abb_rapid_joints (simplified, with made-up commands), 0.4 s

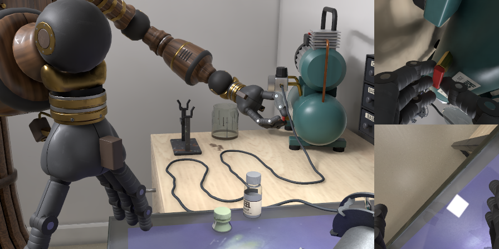R joints 51 0 60 0 -111 -90, 698 -237 77, 0 0 -100, 0 100 0, 126, tips 0 -75 145, 23 74 147, 0 74 147, -23 74 147. L joints -24 61 84 8 17 -103, 546 574 18, 95 -14 -27, 31 41 86, 7, tips 0 13 144, 23 -9 145, 0 -12 146, -23 -7 144. Torso joints 665. Camera 1080 -543 356, -58 76 -28, 79 61 0
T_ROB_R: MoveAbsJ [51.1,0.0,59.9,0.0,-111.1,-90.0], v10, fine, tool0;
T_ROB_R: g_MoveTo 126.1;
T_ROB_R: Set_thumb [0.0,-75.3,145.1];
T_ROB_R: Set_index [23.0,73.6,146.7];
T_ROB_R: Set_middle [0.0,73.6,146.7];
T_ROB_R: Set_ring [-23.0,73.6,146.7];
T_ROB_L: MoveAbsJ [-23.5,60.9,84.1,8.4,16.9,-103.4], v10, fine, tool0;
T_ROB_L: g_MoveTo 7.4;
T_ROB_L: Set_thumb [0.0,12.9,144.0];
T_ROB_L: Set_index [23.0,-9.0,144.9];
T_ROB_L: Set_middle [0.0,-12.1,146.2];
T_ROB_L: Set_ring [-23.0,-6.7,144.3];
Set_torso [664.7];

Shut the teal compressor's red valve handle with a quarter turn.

T_ROB_R: MoveAbsJ [51.4,-0.1,59.3,-0.1,-110.8,-90.0], v10, fine, tool0;
T_ROB_L: MoveAbsJ [-21.8,62.8,83.3,-22.8,16.5,-84.8], v400, fine, tool0;
T_ROB_L: g_MoveTo 0.0;
T_ROB_L: Set_thumb [0.0,2.6,139.4];
T_ROB_L: Set_index [23.0,-5.6,144.2];
T_ROB_L: Set_middle [0.0,-5.1,144.3];
T_ROB_L: Set_ring [-23.0,-6.3,144.1];
